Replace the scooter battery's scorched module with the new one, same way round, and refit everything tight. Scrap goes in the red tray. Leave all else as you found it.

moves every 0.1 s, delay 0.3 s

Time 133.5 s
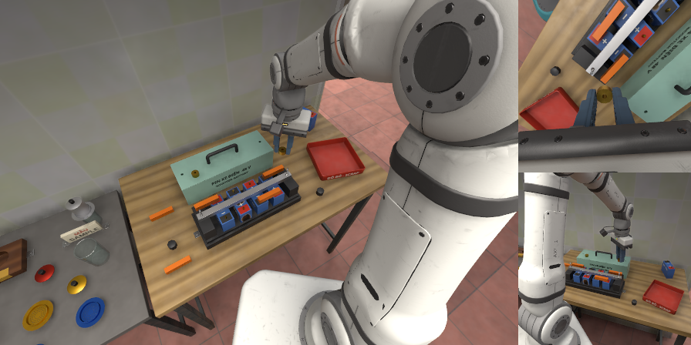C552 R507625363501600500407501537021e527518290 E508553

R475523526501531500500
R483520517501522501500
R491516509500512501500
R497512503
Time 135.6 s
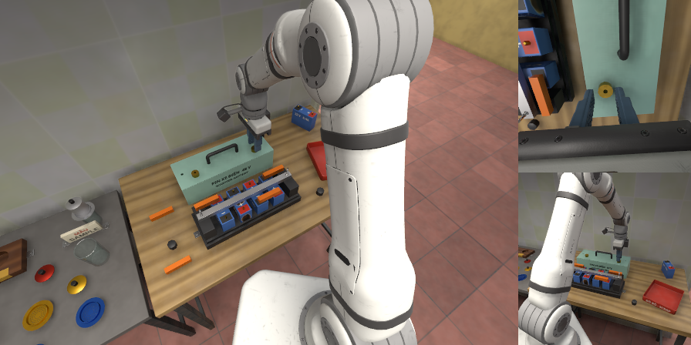C552 R490637379500600500450500586027e518527307 E508553

R494487447
R494492446
R494496447
R495505457
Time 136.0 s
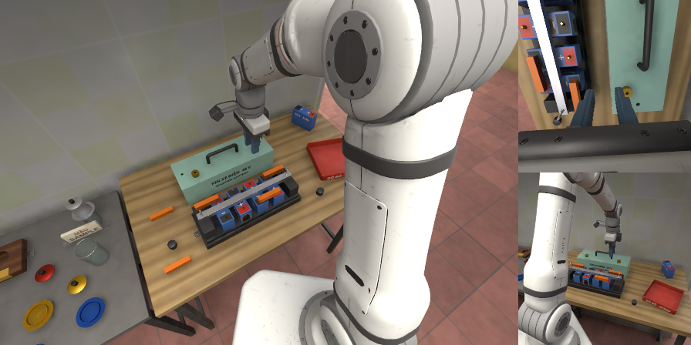C552 R488626364500600500450500586027e521520292 E508553

R496515469
R497527483
R499534494
R500535500
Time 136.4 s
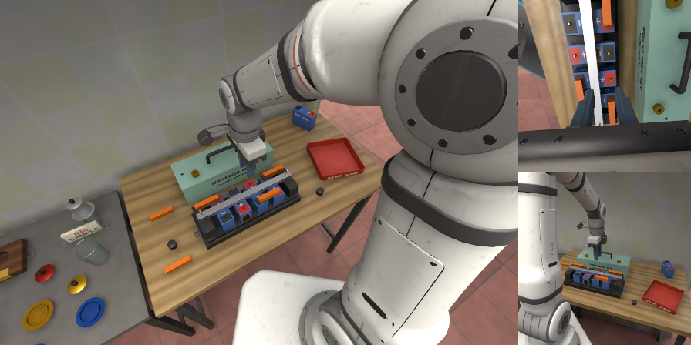C552 R486626341500600501450499586027e526515276 E508553

R500530501
R500522500
R500514500
hold
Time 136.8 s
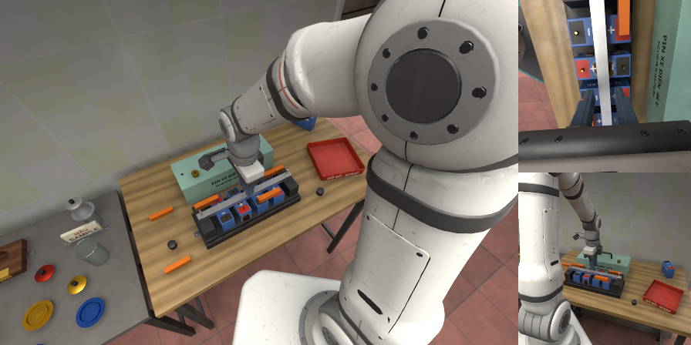C552 R486638338500600500450500586027e522517281 E508553

R500501500
R500500500500500500473
hold
hold
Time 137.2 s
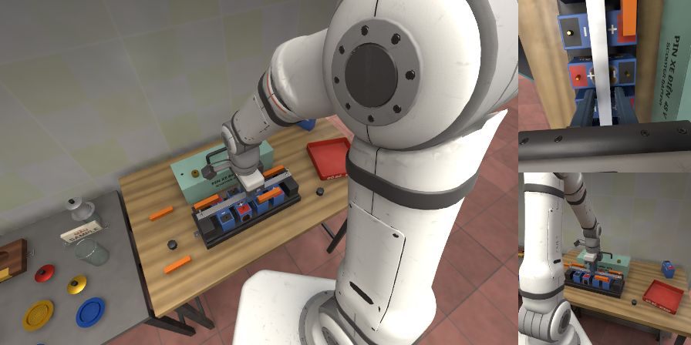C552 R486645338500600500450500586027e519518285 E508553

hold
hold
hold
hold
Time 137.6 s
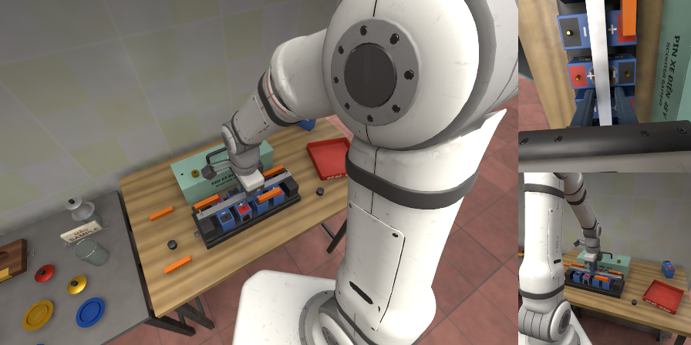C552 R486645338500600500450500586027e519518286 E508553

hold
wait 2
R500494500
R500488500
R500481500
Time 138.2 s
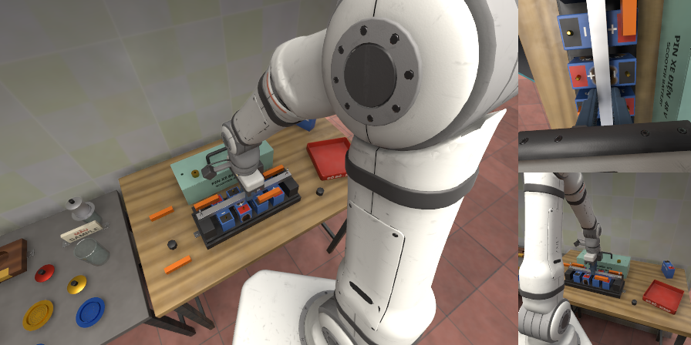C552 R486645338500600500450500587017e519518286 E508553

R500478500
R500477500
R500478500
R500477500
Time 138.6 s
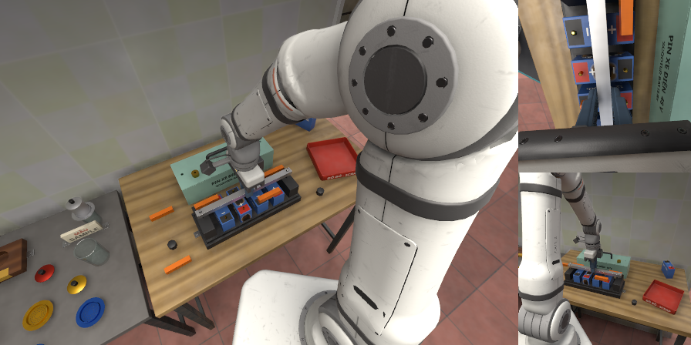C552 R486640338500600500450500586017e521517283 E508553

R500477500
R500477499
R499479498
R495485490
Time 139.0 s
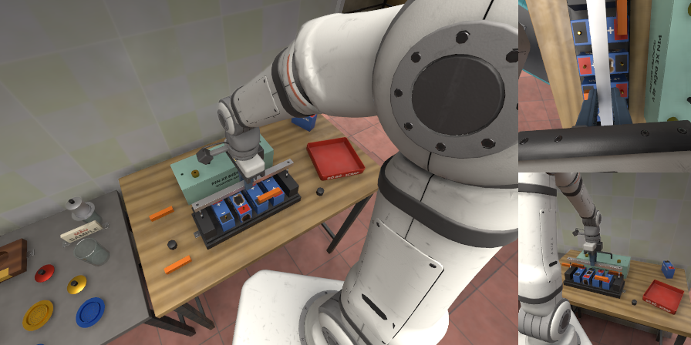C552 R486630338500600500450500586017e525515277 E508553

R491495480
R486506468
R482515459
R481520455
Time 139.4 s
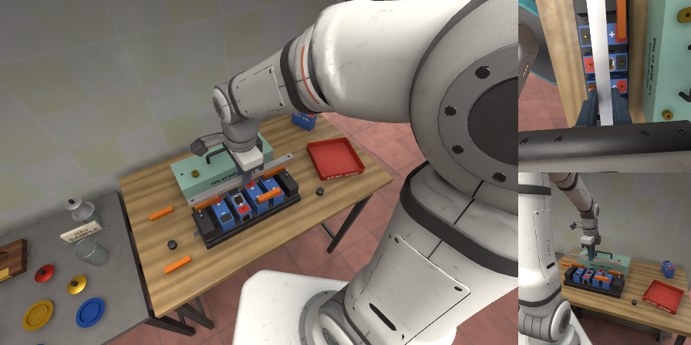C552 R484623334500600500450500586017e528514270 E508553

R481523455
R481528457
R482533460
R485539466
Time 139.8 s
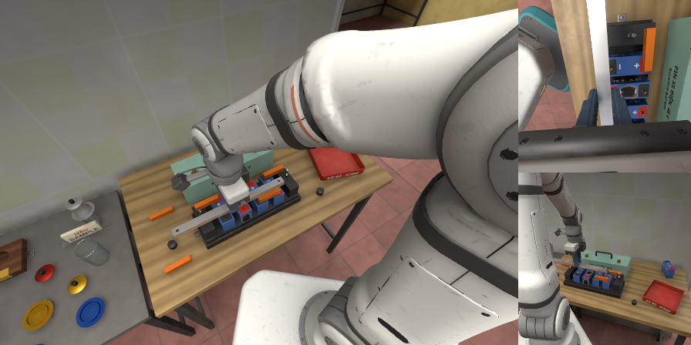C552 R477630318501600500450500586017e528514267 E508553

R488544473
R492545482
R496541489
R499531495
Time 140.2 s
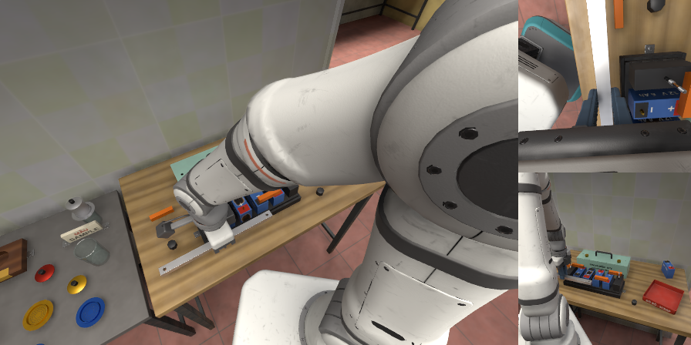C552 R470645302501600500450500586017e521515269 E508553

R500520499
R500513500
R500509500
R500505500
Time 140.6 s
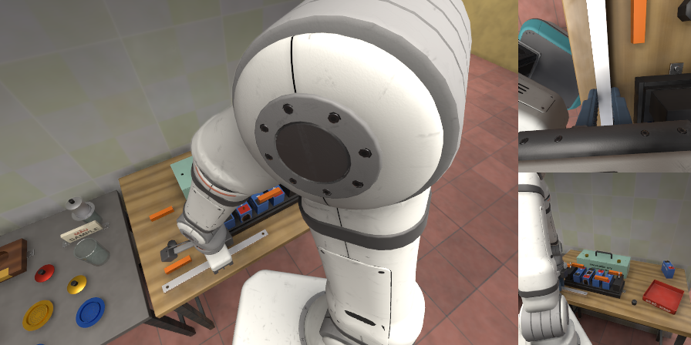C552 R469661298500600500450500586017e506519276 E508553

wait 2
R501501500
R501501500499500500512
hold
R500500500
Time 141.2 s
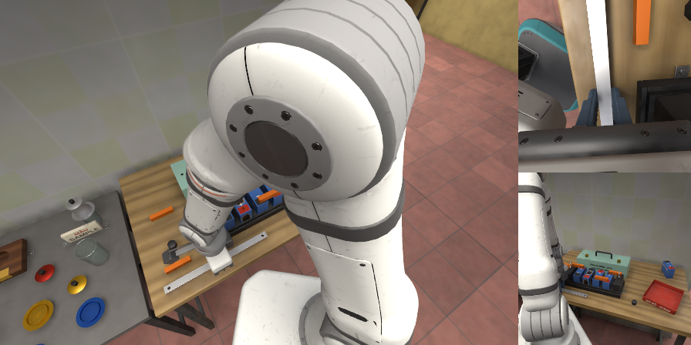C552 R468664298500600500450500586018e502521279 E508553

hold
R500498500
R500494500
R500487500
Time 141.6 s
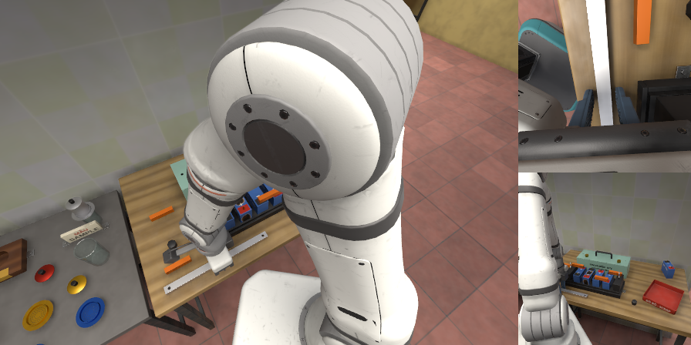C552 R469664298501600499450501586030e502521279 E508553

R501476500501503500500
R501466502501508500514
R503457508500521500500
R505453515499533500500
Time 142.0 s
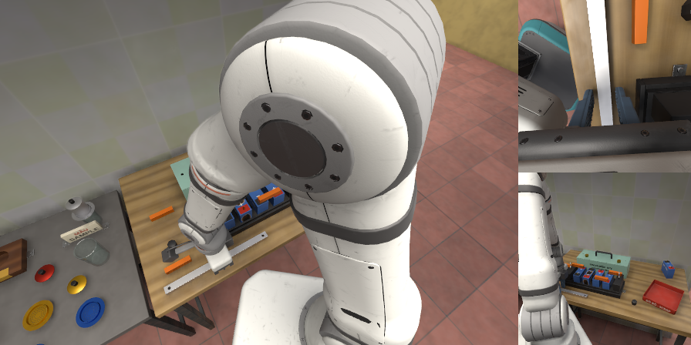C552 R469661298500600499450501586030e505520277 E508553

R508456524500541500500
R510462532500544500500
R512470540500545500500
R514477545500545500500
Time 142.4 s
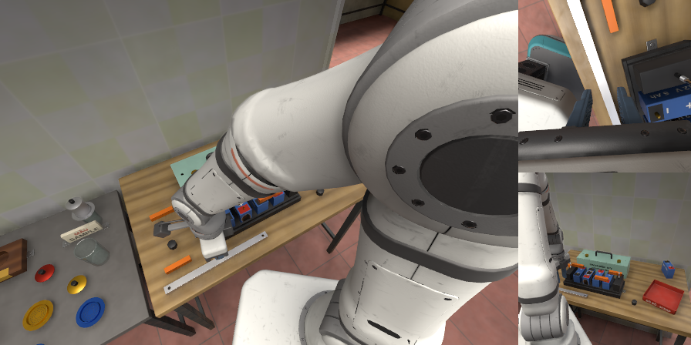C552 R470644302500600500477500597038e520515269 E508553

R514483547500545500500
R514488546500543500500
R512496538500537499500
R509505527501529499500
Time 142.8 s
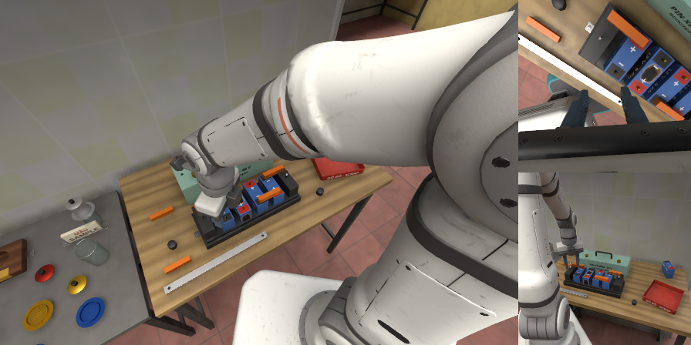C552 R475629320499600499550501587044e527514269 E508553

R504517514501516500500
R501527505
R500534501500501500500
R500535500
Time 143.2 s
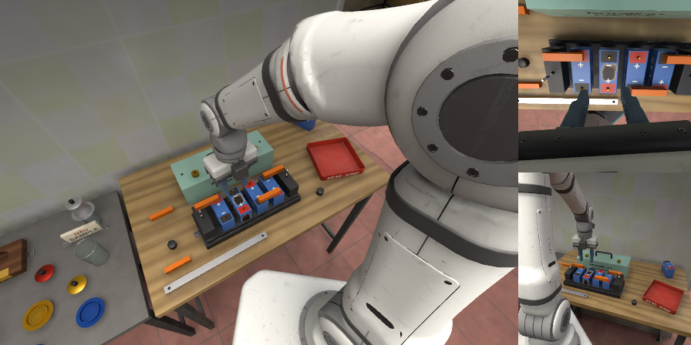C552 R480629334500600500585500552044e524515276 E508553

R500532500
R500528500
R500520500
R500513499500500500460
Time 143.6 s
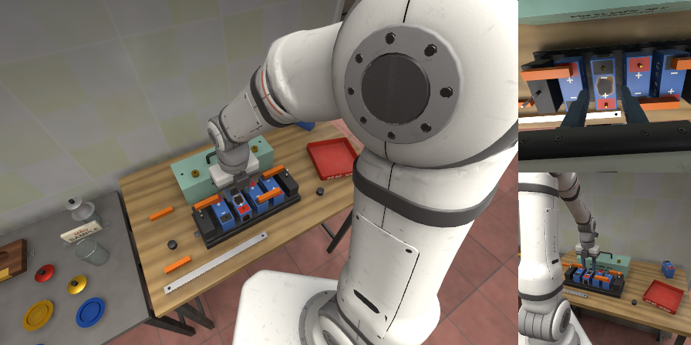C552 R480641335500600499587501550044e519517282 E508553

R500506499500500500460
R500502500500500500460
R500500501501500500460
R500500500501500500490
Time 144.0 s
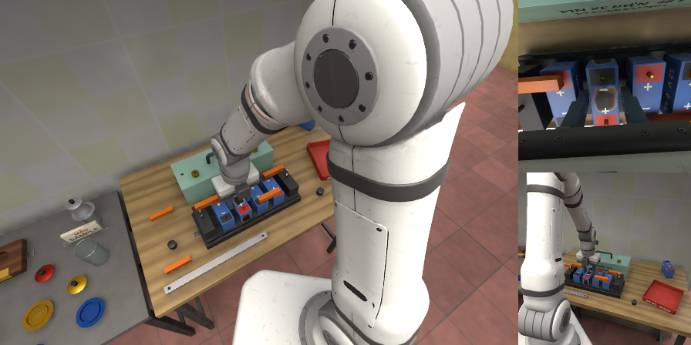C552 R480651335500600499587501550044e514520289 E508553

R500500500500499500490
R500500500500499500490
hold
hold
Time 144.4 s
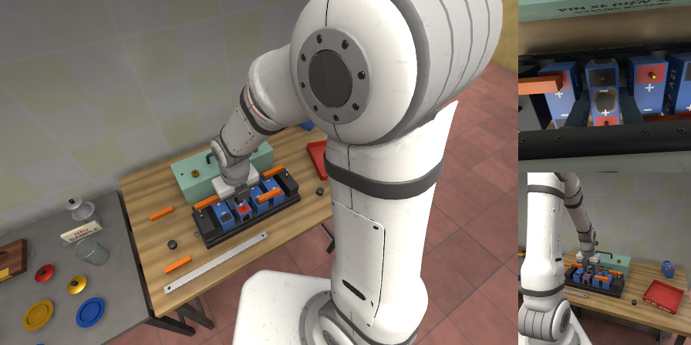C552 R480651335500600500587500550037e514520289 E508553

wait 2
R500493500
R500485500
R500475500
R500470500
R500465500
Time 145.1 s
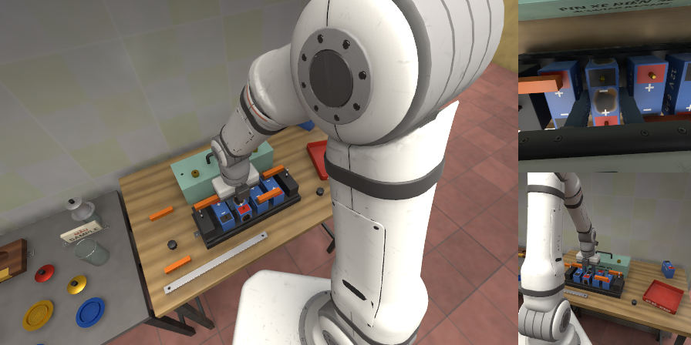C552 R480651335500600499586500551037e515520288 E508553

R500465500
R500466500
R500467501
R502466502
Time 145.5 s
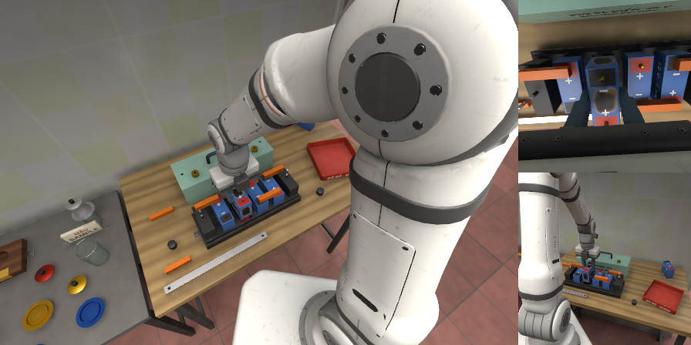C552 R480639335500600500586500551037e520517281 E508553

R507466504
R519470511500499500500
R531476520501498500500
R540486526501497500500
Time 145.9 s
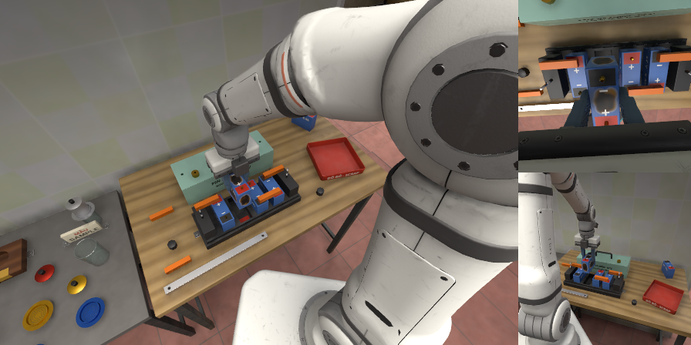C552 R480625335500600500586500551037e526515273 E508553

R544494528500496500500
R546500529500495499500
R547503530500495499500
R547504530500495500500
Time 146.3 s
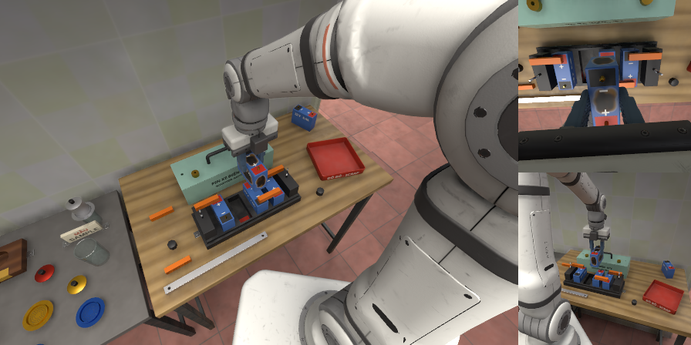C552 R492615343499600500585501553037e530514270 E508553

R547503530500495500500
R547503530501495499500
R546504530501495499500
R546504530500495499500
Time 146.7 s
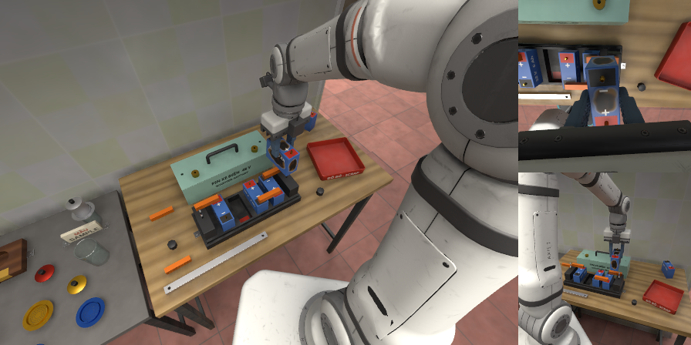C552 R511616355499600499581501559037e532515276 E508553

R547505530500495499500
R546509529500495500500
R545513528500495500500
R543519527500495500500
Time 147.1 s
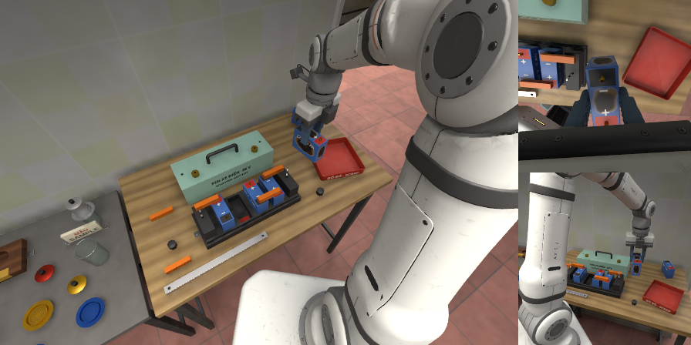C552 R531618368500600500576501565037e535517286 E508553

R539526525501495499500
R530533519501495499500
R520535513500496500500
R510529507
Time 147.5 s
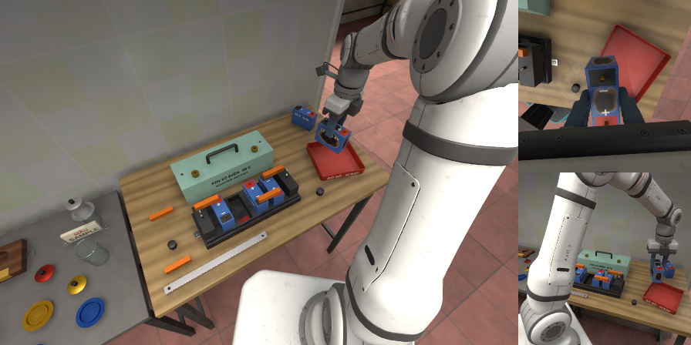C552 R550624380499600499571501570037e541522299 E508553

R503519503500499500500
R500507500
hold
hold
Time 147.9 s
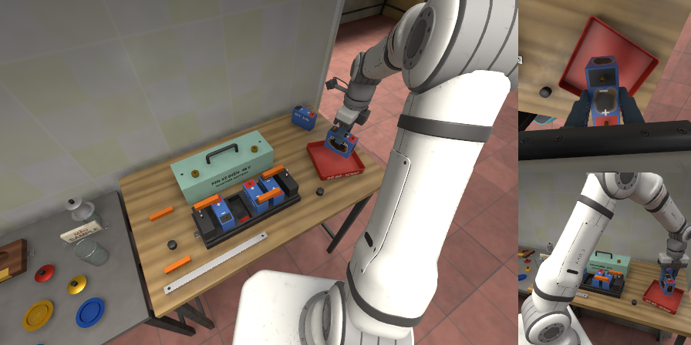C552 R560638387499600499567501574037e546528311 E508553

hold
R500504499
R500510499
R500517500
R500520500
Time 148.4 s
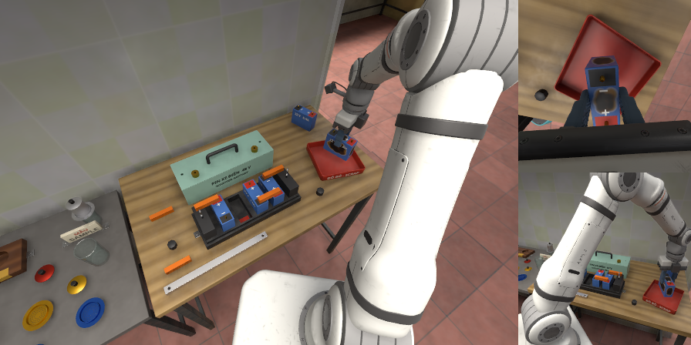C552 R560640387499600500567501575037e546529312 E508553

R500517500
R500511500
R500507500
R500506499
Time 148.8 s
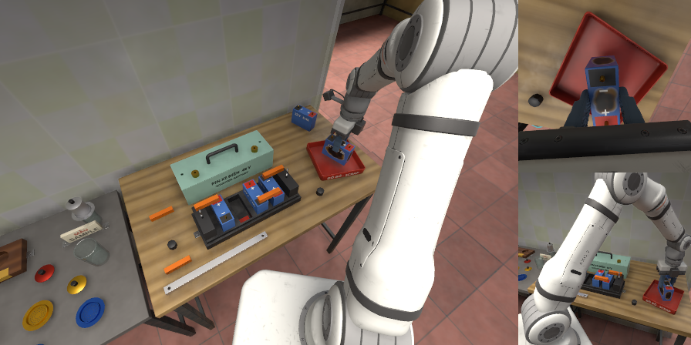C552 R560647387499600500567501574037e547531315 E508553

R500503499
hold
hold
R499500499
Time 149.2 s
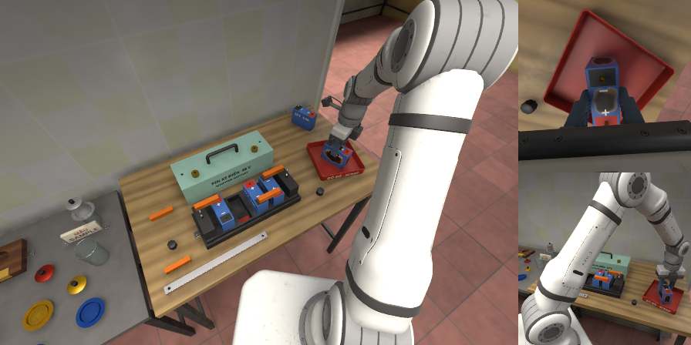C552 R560652387499600500567501574037e547533318 E508553

R499501499500500499515
hold
R500500500
hold
hold
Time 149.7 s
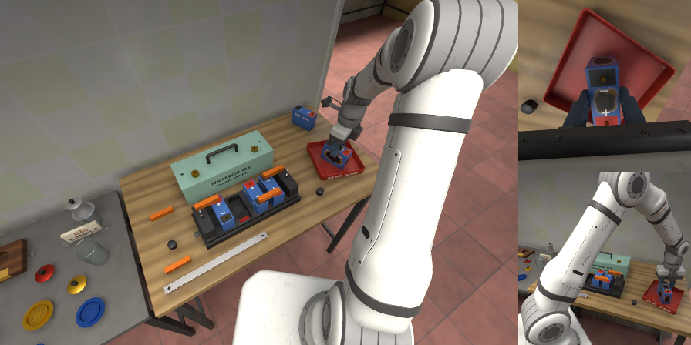C552 R560652387500600500567500574044e547533318 E508553

R500494500
R500487500
R500479500
R500473500
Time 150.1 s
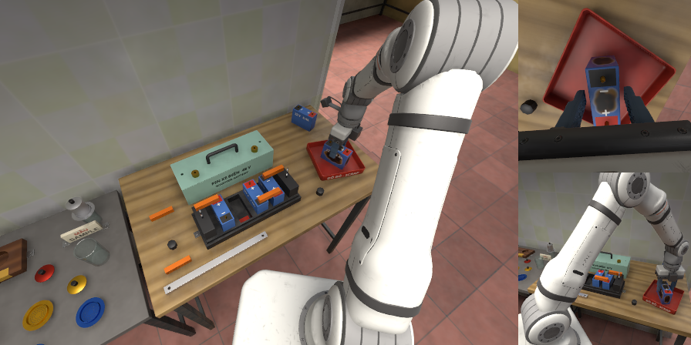C552 R560651387500600499567500575052e547533317 E508553

R500471501
R498474503500500500504
R494481513
R489488525
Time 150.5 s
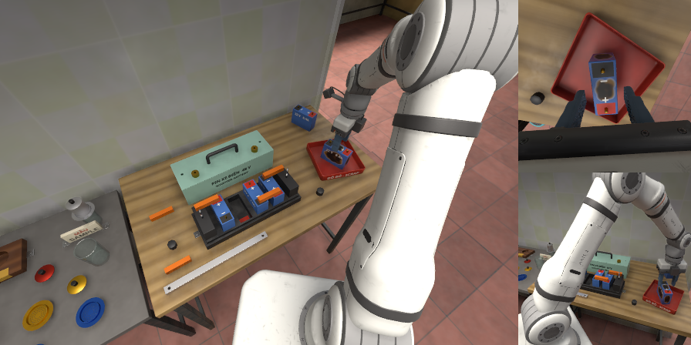C552 R560642387500600500567500575052e546530314 E508553

R483497536
R480502543
R479504547
R479505547
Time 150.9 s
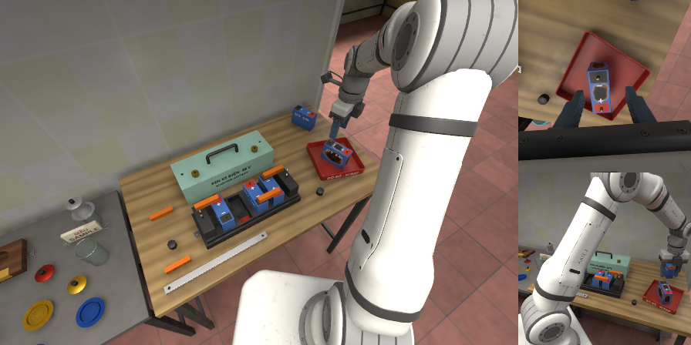C552 R555635397500600499567500575056e544532317 E508553

R478505546
R479505546
R481505543
R483504537
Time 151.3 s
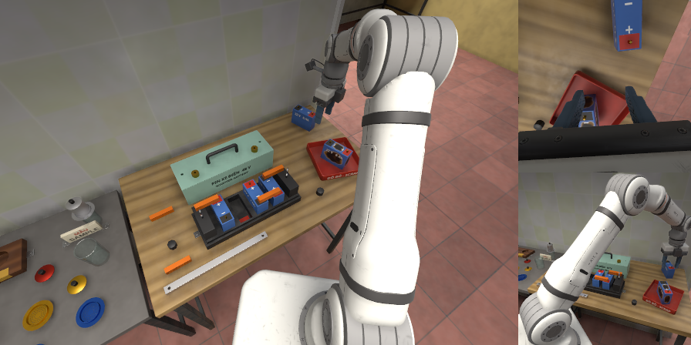C552 R547637415500600499567501575056e542541328 E508553

R488502526
R493501516
R496500507
hold
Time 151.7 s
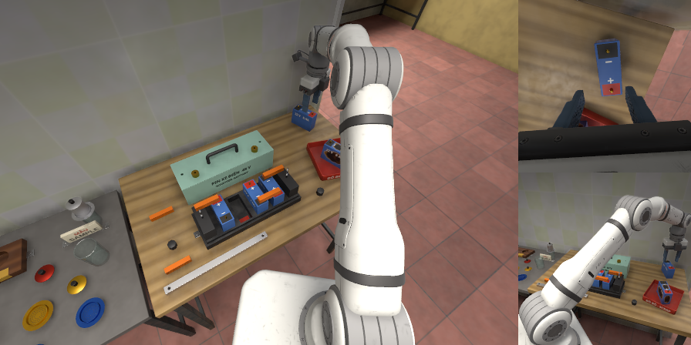C552 R539639432500600499567501575056e538556341 E508553

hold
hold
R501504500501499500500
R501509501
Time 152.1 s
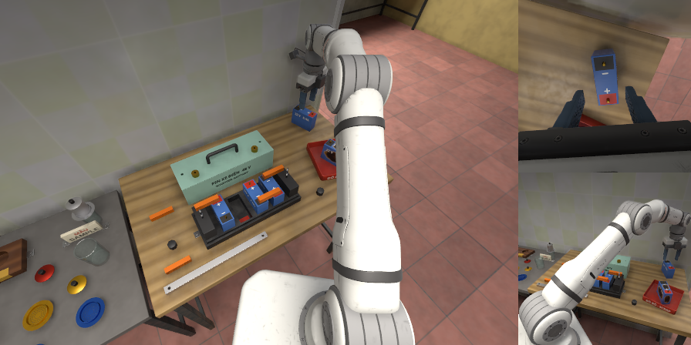C552 R538639435500600499567500575056e537561344 E508553

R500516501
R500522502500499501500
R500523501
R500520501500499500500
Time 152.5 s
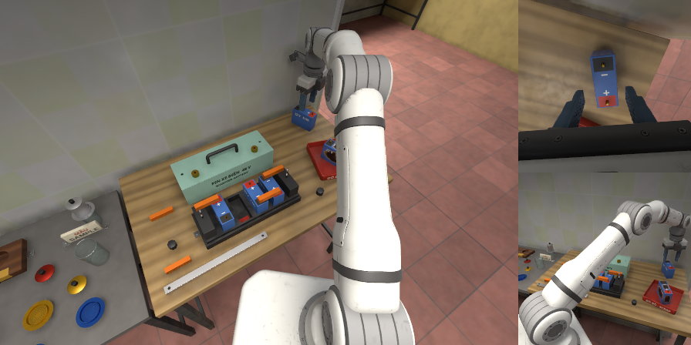C552 R538642435500600500566500575056e537561345 E508553

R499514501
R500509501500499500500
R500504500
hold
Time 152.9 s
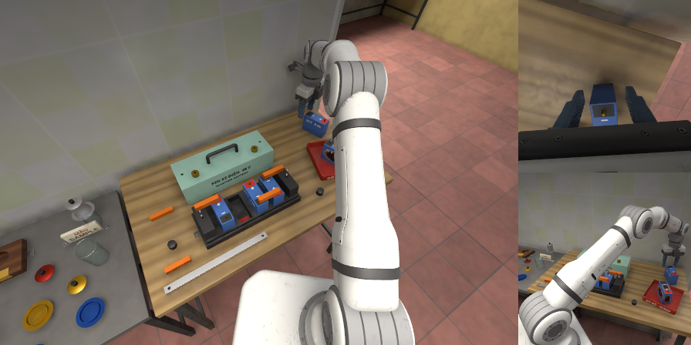C552 R538651436500600500565500576056e537565347 E508553

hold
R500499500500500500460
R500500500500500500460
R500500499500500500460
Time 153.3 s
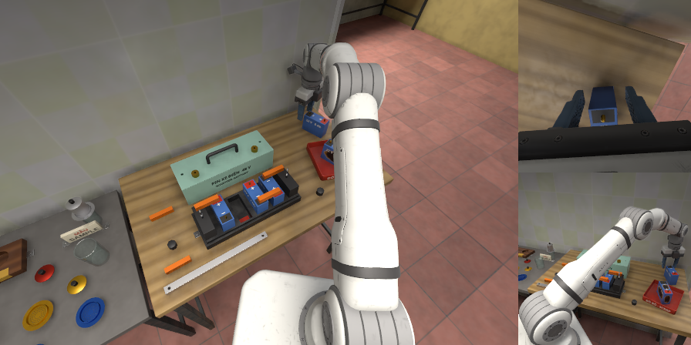C552 R538653436500600500564500577056e537566347 E508553

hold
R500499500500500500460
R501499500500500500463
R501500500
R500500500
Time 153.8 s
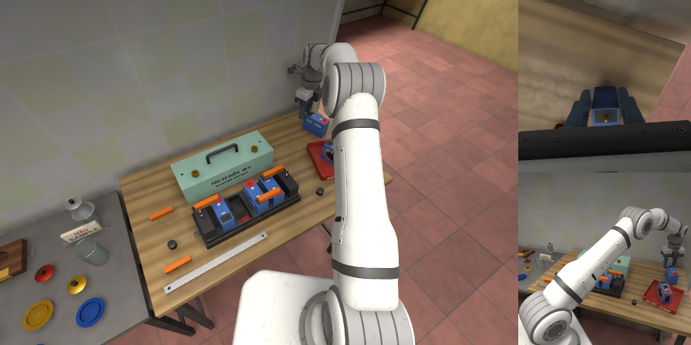C552 R538653436500600500564500577033e537566347 E508553

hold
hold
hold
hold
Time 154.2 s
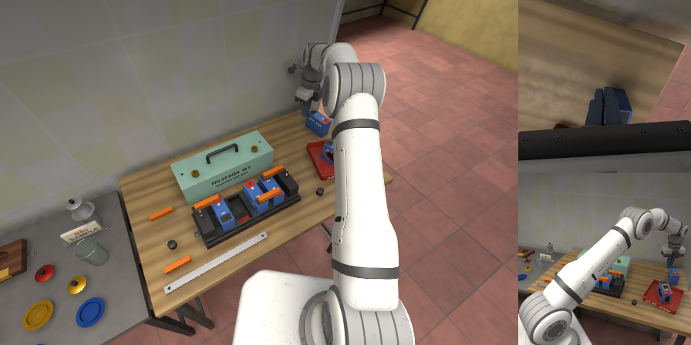C552 R538653436500600500564500577000e537566347 E508553

R500500502500501500540
R500500504500503500540
R502500506500506500540
R504500507500508500540
R505500507500510500540
R505500507500510500538
